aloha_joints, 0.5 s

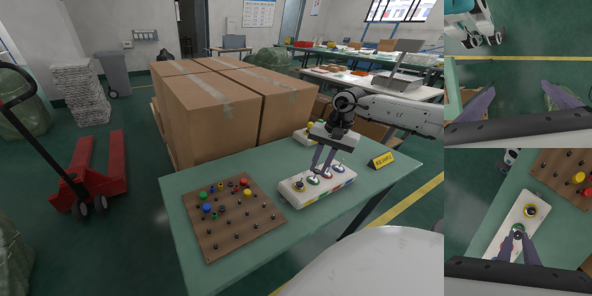R joints 75 99 -80 94 -88 85 -110, 316 -599 95, 0 0 -100, 97 25 0, 23. L joints 141 60 -124 101 -65 97 -144, 417 342 281, 0 0 -100, 0 100 0, 128. Torso joints 351. Base. Camera 141 -50 527, 66 -46 -59, -58 -82 0
[2.458, 1.043, -2.157, 1.768, -1.129, 1.698, -2.516, 1.00, 1.307, 1.734, -1.394, 1.636, -1.535, 1.486, -1.924, 0.18, 0.351, 0.000, 0.000, 0.000]

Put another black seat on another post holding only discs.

[2.458, 1.043, -2.157, 1.768, -1.129, 1.698, -2.516, 1.00, 1.259, 1.722, -1.448, 1.626, -1.535, 1.385, -1.924, 0.14, 0.351, 0.000, 0.000, 0.000]
